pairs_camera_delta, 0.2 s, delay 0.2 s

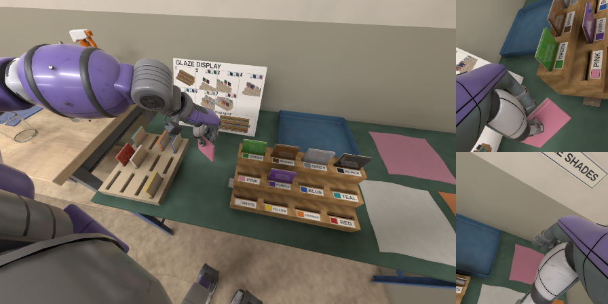R 456 -133 108, 0 61 79, 47 -70 54, 96, tips 15 -12 123, 21 106 124, 4 106 125, -13 107 122. L -68 -33 473, -13 59 79, -84 35 -41, 2, tips 16 -37 125, 21 -56 126, 3 -53 126, -12 -50 121. Base. Head 28 52. Camera 545, 0 -62 -79

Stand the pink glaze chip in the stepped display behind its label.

R: position x=+0 y=+0 z=+0 rotation rx=+0.0 ry=+0.0 rz=+0.0 | L: position x=+60 y=+9 z=-9 rotation rx=-0.2 ry=-10.4 rz=-11.8 grip=-2 thumb thumb_x=-2 thumb_y=-22 thumb_z=-9 index index_x=-1 index_y=+13 index_z=-5 middle middle_x=+1 middle_y=+8 middle_z=-4 ring ring_x=+0 ring_y=+2 ring_z=-1 | base forward=+0 left=+0 turn_left=+0.0 | head pan=-0.1 tilt=+0.0
